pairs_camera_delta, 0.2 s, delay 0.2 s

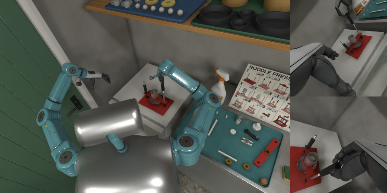R 109 -101 1065, 15 64 75, -14 -74 66, 14, tips 15 30 124, 24 59 125, 6 60 125. L -283 -68 1058, 16 64 76, -83 50 -25, 96, tips 15 12 123, 21 -106 124, 4 -106 125. Base. Camera 986, -15 -64 -76

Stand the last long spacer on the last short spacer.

R: position x=+1 y=+5 z=+6 rotation rx=-0.1 ry=+0.0 rz=+0.0 grip=-14 thumb thumb_x=+0 thumb_y=+8 thumb_z=-2 index index_x=-1 index_y=-6 index_z=-2 middle middle_x=+0 middle_y=-4 middle_z=-2 | L: position x=+0 y=+0 z=+0 | base forward=+0 left=+0 turn_left=+0.0
